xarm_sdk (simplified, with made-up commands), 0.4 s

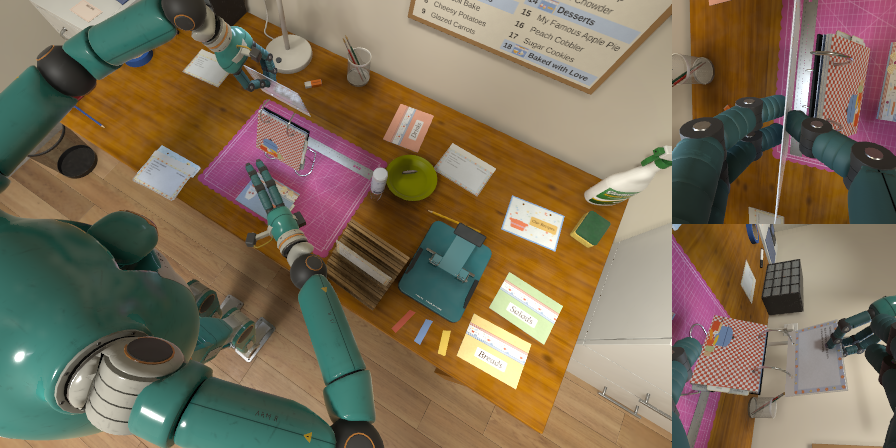R 397 -126 284, 44 88 -15, 17 8 98, 120, tips 0 -69 145, 12 68 147, -12 68 146. L 619 16 334, 37 -25 -89, -93 -4 -37, 0, tips 0 8 144, 12 -5 146, -12 -5 146. Base. Camera 218 -458 948, 28 20 -94, 55 -83 -1
right.set_servo_cartesian([397.0, -126.0, 284.0, 98.5, -6.6, 152.4])
right.set_gripper_position(807)
right.move_thumb(0.0, -69.1, 145.5)
right.move_index(11.5, 68.0, 146.5)
right.move_middle(-11.5, 67.5, 146.5)
left.set_servo_cartesian([618.9, 16.5, 334.4, -157.3, -14.5, -93.3])
left.set_gripper_position(0)
left.move_thumb(0.0, 8.1, 144.4)
left.move_index(11.5, -4.6, 146.2)
left.move_middle(-11.5, -4.8, 146.1)
base.move(0.0, 0.0, 0.0)

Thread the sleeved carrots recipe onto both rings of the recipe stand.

right.set_servo_cartesian([397.0, -125.8, 284.0, 98.6, -6.6, 152.5])
right.set_gripper_position(810)
right.move_thumb(0.0, -69.7, 144.9)
right.move_index(11.5, 68.4, 146.2)
right.move_middle(-11.5, 67.9, 147.1)
left.set_servo_cartesian([600.4, 10.6, 333.9, -158.0, -14.4, -90.9])
left.move_thumb(0.0, -5.7, 137.2)
left.move_index(11.5, 6.7, 140.8)
left.move_middle(-11.5, 6.7, 141.3)
